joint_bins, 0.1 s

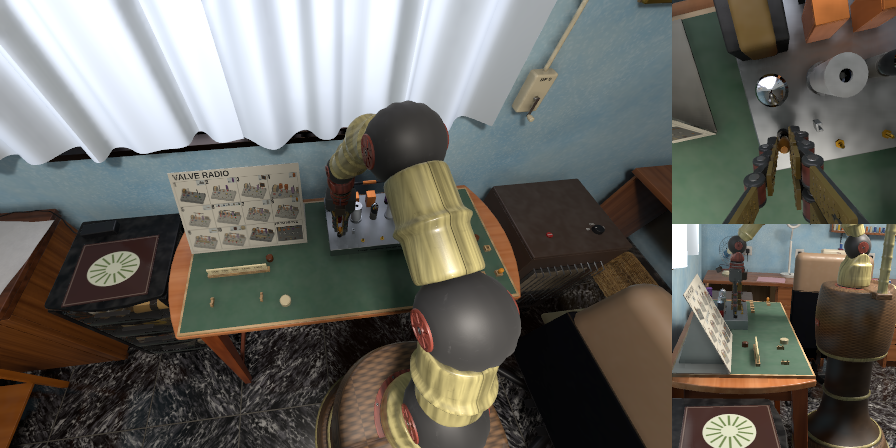R joints -3 22 36 85 0 37 -161, 612 27 113, 0 0 -100, -28 -96 0, 12. Torso joints 263. Base. Camera 50 175 959, 56 -13 -82, -23 -97 0

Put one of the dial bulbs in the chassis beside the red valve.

128 129 128 127 128 129 128 0 128 128 128 128
